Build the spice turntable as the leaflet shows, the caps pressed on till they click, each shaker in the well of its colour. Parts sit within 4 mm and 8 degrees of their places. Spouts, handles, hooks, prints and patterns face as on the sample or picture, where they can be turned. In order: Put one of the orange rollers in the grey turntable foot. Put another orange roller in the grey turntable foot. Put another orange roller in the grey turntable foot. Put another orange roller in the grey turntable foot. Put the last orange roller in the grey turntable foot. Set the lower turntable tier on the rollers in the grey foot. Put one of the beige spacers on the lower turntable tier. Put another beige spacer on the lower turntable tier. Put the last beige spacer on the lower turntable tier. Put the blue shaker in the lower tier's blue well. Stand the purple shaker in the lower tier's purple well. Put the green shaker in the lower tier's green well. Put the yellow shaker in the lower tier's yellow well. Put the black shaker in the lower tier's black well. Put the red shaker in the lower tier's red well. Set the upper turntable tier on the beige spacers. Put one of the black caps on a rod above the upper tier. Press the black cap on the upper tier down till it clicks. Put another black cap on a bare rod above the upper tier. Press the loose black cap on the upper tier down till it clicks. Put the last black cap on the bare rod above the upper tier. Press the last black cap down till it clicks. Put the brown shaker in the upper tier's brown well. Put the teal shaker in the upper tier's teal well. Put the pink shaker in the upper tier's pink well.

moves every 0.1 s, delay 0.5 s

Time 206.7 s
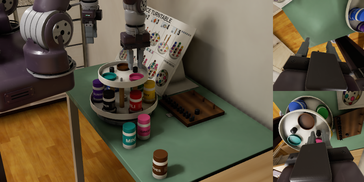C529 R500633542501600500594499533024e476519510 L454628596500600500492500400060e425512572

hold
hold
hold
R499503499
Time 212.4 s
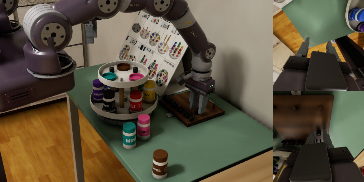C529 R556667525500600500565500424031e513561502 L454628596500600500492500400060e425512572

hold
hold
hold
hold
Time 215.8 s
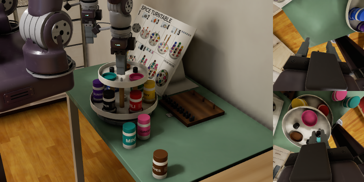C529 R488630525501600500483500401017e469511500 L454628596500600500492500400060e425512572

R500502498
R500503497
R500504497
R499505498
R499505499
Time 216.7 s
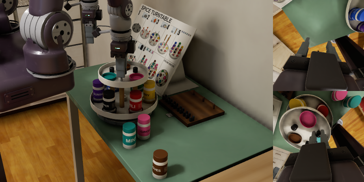C529 R488633524500600500483500402017e470512501 L454628596500600500492500400060e425512572

R500504499
R499499499
hold
hold
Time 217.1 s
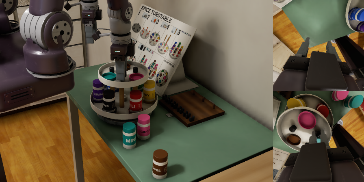C529 R488635524500600500483500402017e471514502 L454628596500600500492500400060e425512572

hold
hold
hold
hold
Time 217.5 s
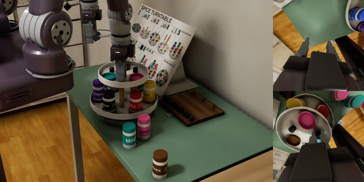C529 R488636524501600500483500402017e472514503 L454629596500600500492500400060e425512572

R500499499500500500510
R500499499500500500507
hold
hold
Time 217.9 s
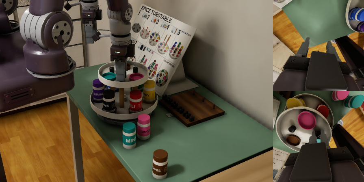C529 R488636524500600500483500402017e472514503 L454628596500600500492500400060e425512572

hold
R500495499
R500491498
R499490498
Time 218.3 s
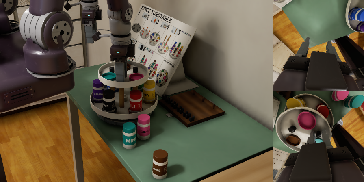C529 R488636524500600500483500402025e472514503 L454628596500600500492500400060e425512572

R499492498
R500495499
hold
hold
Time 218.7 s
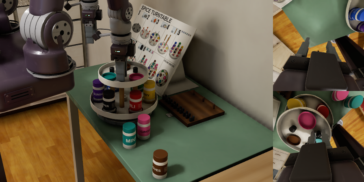C529 R488634524500600500483500402024e471514502 L454628597500600500492500400060e425512572

R499499499500500500476
R499499499
hold
hold
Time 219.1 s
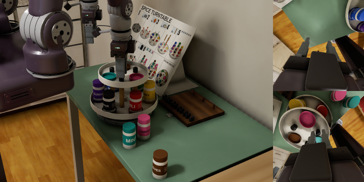C529 R488632524500600500483500402024e470512500 L454628596500600500492500400060e425512572

hold
R499503499
R499506499
R500508500
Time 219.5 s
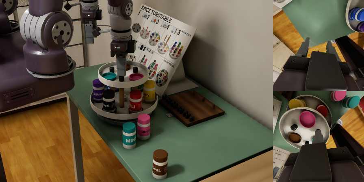C529 R488632524500600500483500402000e470511500 L454628596500600500492500400060e425512572

R500510499
R500510499
hold
hold
R499502499
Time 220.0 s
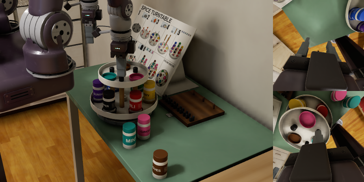C529 R488632524501600500483500402000e470512500 L454628596500600500492500400060e425512572

R499494499499500500540
R500488497500500500540
R501485493500500500540
R504489484500500500524
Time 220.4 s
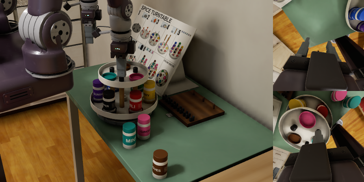C529 R488632524501600500483501402000e471512501 L454628596500600500492500400060e425512572

R507495478
R508500479
R507502482
R508505477
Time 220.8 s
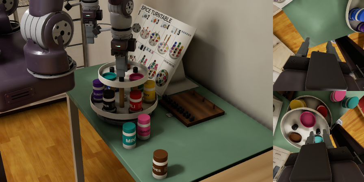C529 R489629523500600500483500402040e469511499 L455629597500600500492500400060e425512572

R511507468
R515510459
R517512453
R518513450499501499500
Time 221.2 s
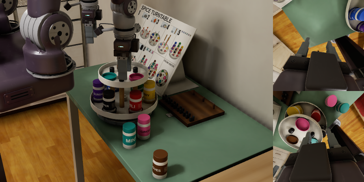C529 R492628515500600500483500402055e470508494 L454628596500600500492500400060e425512572

R518514451
R519514451
R518514451
R518513451
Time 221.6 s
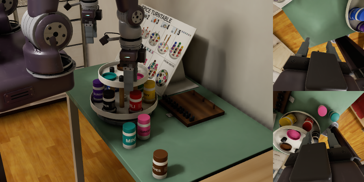C529 R498632501500600501483501402055e475509488 L454628596500600500492500400060e425512572

R519513451
R519514451
R517515453
R514515459
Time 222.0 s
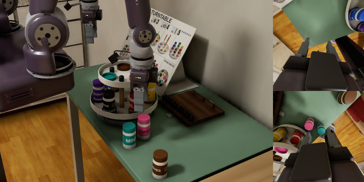C529 R506638480500600500482500402055e485513477 L454628596500600500492500400060e425512572

R511514468
R507511480
R504508490
R501505497
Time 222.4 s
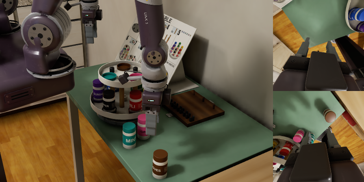C529 R514644460500600500482500402055e494519463 L454628596500600500492500400060e425512572

R499502499
R499500500
hold
hold
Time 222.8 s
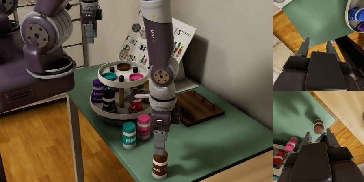C529 R519650448500600500482500402055e499526453 L455628596500600500492500400060e425512572

R498507500
R498515501
R498518501
R498518500
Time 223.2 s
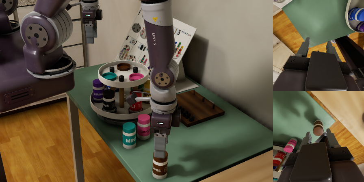C529 R519651448501600499482499402055e500527452 L455628596500600500492500400060e425512572

R498515500
R499511500
R499505500
hold
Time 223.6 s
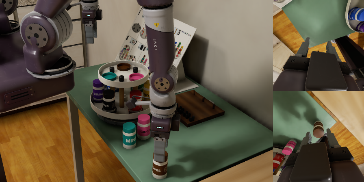C529 R519656448500600499482499402055e501530452 L455628596500600500492500400060e425512572

hold
R499499500500500500480
hold
hold
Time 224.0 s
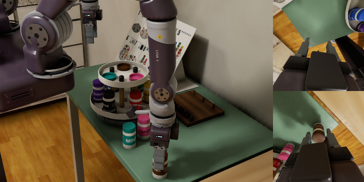C529 R519662448501600499482499402055e504536451 L455628596500600500492500400060e425512572

hold
hold
hold
R499493500
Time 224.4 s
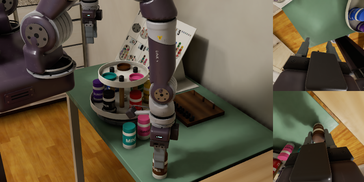C529 R519662448501600499482499402041e505537451 L454628596500600500492500400060e425512572

R499486501
R497479505
R495474510
R493468520
R491464530
R489464538
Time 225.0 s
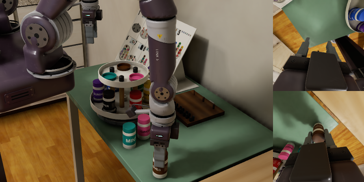C529 R519660448501600499482499402041e504536451 L455628596500600500492500400060e425512572

R488466542
R487468543
R487468543
R486469544
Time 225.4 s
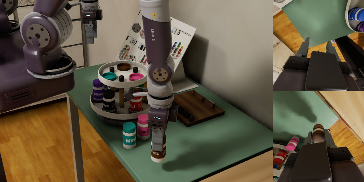C529 R517649454501600499482499402041e499526456 L455628596500600500492500400060e425512572

R486471545
R486474547
R486476548
R486479549
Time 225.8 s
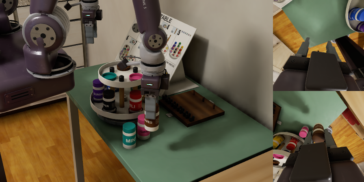C529 R512634472501600498482499402041e488513469 L454628596500600500492500400060e425512572

R485482550
R485486552
R485490553
R484494553
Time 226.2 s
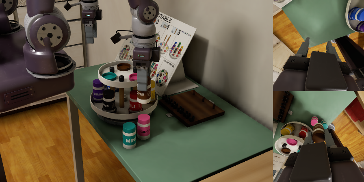C529 R506623491501600498482499402041e475505478 L454628596500600500492500400060e425512572

R484497553
R485500553
R485501552502499501500
R487503546
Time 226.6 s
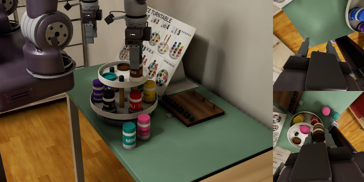C529 R500616513501600498482499402041e468503485 L454628596500600500492500400060e425512572

R489505537502500500500
R493506524
R496506512
R498505504
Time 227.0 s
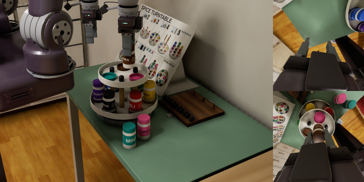C529 R493615535501600499482499402041e467505497 L454628596500600500492500400060e425512572

R499503501
hold
R500500499
hold
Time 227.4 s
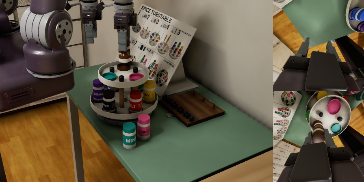C529 R489617549501600500482500402041e466510506 L454629597500600500492500400060e425512572

hold
hold
hold
hold
R500499498
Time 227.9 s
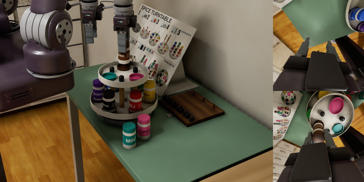C529 R489619550501600501482501402041e466511508 L454628597500600500492500400060e425512572

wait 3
R498503499
R498507499
R498509499
R499508499
R500507499
R500505499
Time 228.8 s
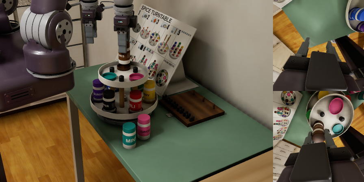C529 R489619550501600501482501402041e467511507 L454628597500600500492500400060e425512572

R499503499
R499501499
hold
hold
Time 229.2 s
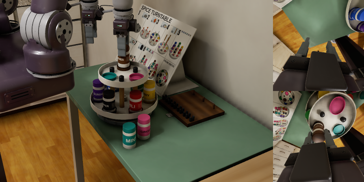C529 R489623550501600500482501402041e467513509 L454628597500600500492500400060e425512572

R500499499500500500514
hold
hold
hold
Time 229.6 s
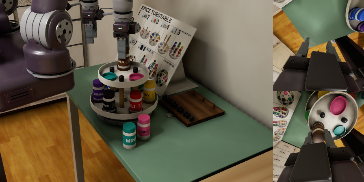C529 R489625550501600501482501402041e468514510 L454628597500600500492500400060e425512572

R499498499
R499490499
R499481498
R499479498
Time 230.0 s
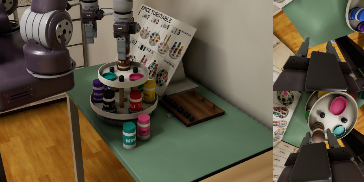C529 R489625550500600500482501402055e468514510 L454628597500600500492500400060e425512572

R500482496
R501485488
R502486479
R501490473
R501494472
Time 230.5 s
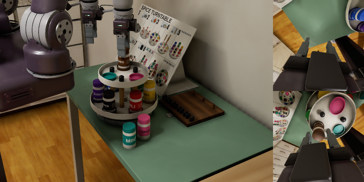C529 R489621550501600501482501402055e467512508 L454629597500600500492500400060e425512572

R501498476
R502501478
R502506471499500500500
R503511462
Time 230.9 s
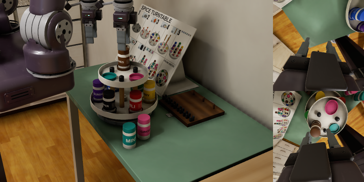C529 R490614545501600501482501402055e465507502 L454629597500600500492500400060e425512572

R504518456
R504523453
R503528454
R503530455
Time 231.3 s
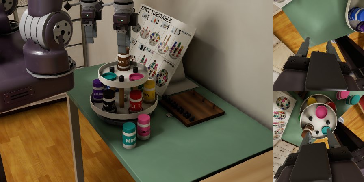C529 R490613535500600501482501402055e464504496 L454628596500600500492500400060e425512572

R504532457
R504533457
R503534457
R502533459
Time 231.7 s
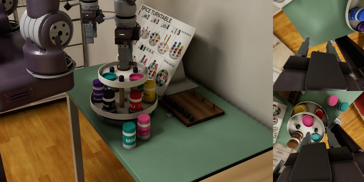C529 R492620517500600501482501402055e467504490 L454628596500600500492500400060e425512572

R502530465e519526484 Le501500500
R501525474
R501517484
R501510492
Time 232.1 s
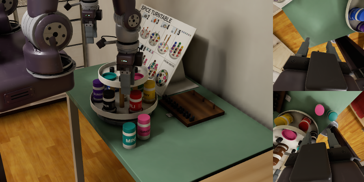C529 R494634499500600501482501402055e477511487 L454628597500600500492500400060e425512572

R501506497
hold
R500500500
hold
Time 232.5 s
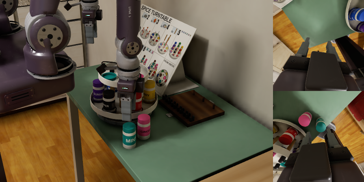C529 R495648484500600500482500402055e488522481 L455628596500600500492500400060e425512572

hold
R499500500
hold
R499504500
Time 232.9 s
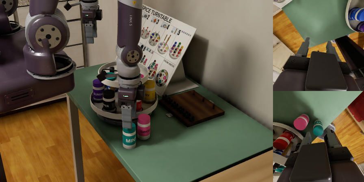C529 R496651482500600500482500402055e489525479 L454628596500600500492500400060e425512572

R498511501501499500500
R497516501
R499518501
R499517500
